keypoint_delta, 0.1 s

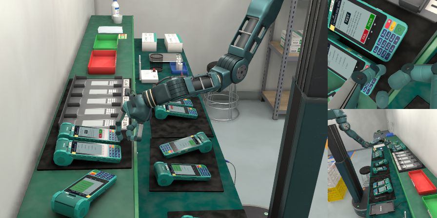R -121 675 1149, -47 88 -2, 88 48 4, 10, tips 0 -1 153, 17 10 113, -17 10 113. Base. Camera 906, 1 44 90, 100 -3 0

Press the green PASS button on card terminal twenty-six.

R480470513501500499492496500t500501500i500500500m500500500 B500500500
